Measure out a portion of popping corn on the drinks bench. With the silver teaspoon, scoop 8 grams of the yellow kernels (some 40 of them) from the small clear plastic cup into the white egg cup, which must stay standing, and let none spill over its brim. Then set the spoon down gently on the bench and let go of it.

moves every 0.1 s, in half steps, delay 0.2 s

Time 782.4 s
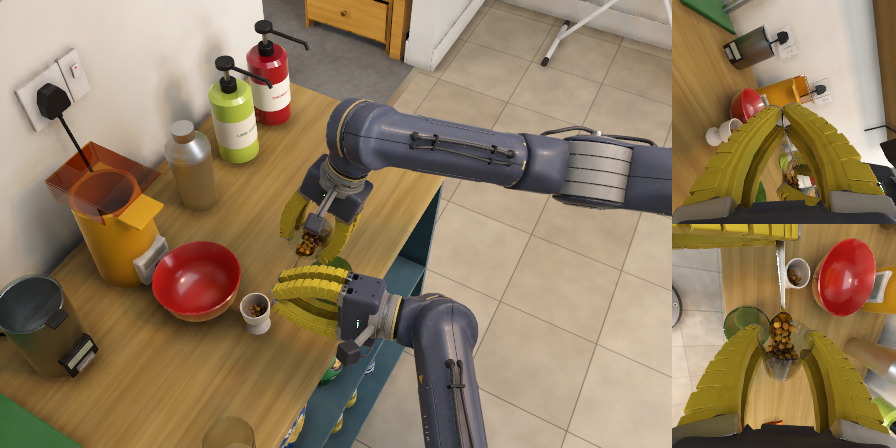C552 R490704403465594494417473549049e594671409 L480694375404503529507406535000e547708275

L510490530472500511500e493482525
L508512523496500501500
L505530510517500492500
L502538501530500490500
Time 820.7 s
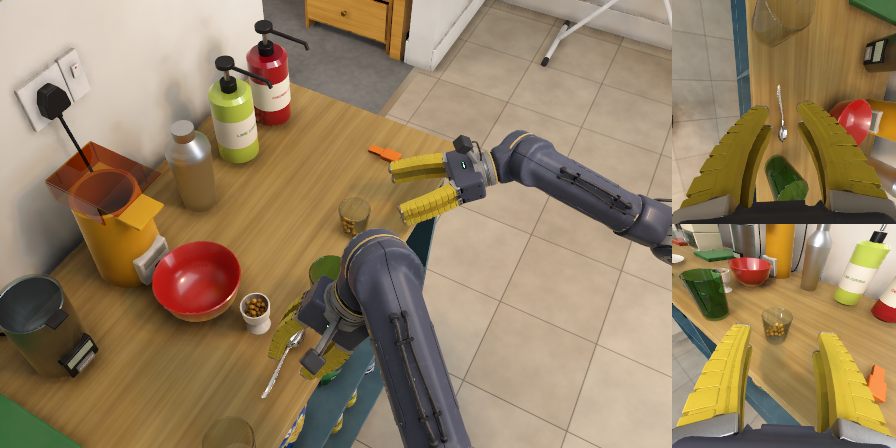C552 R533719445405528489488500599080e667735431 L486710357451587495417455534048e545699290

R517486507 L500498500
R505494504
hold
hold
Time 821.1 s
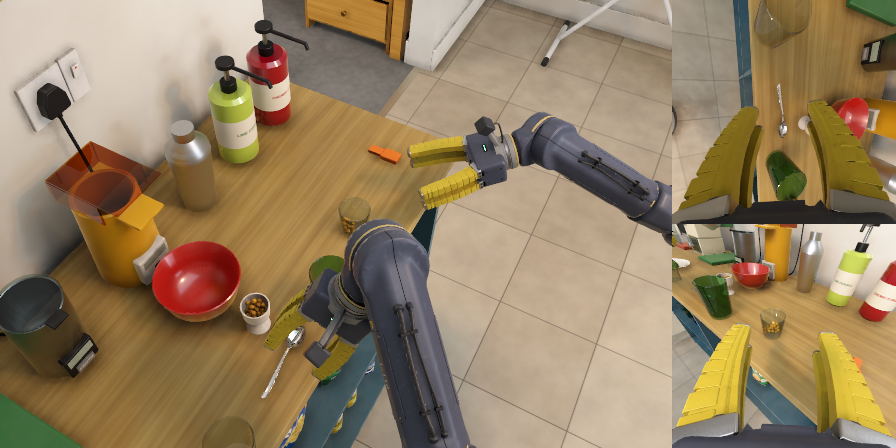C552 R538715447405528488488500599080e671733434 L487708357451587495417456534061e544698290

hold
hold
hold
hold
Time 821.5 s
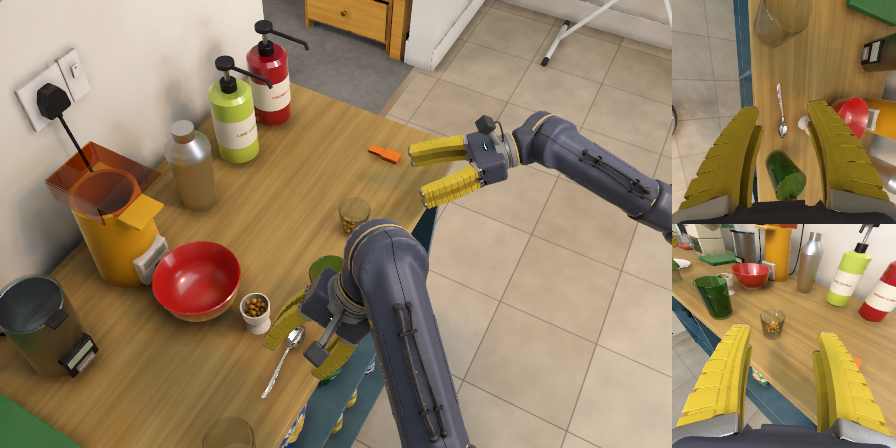C552 R538715448405528488488500599080e671733434 L487708357452587495417456534061e544698290

hold
hold
hold
hold
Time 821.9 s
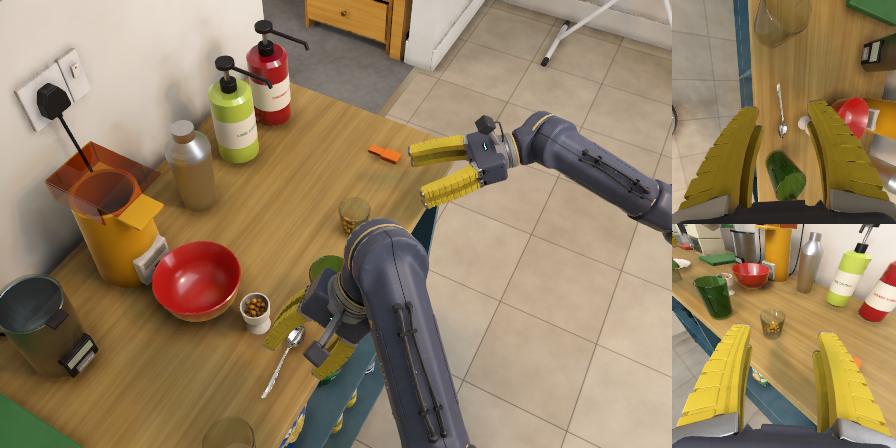C552 R538715448405528488488500599080e671733434 L487708357451587495417456534061e544698290

done
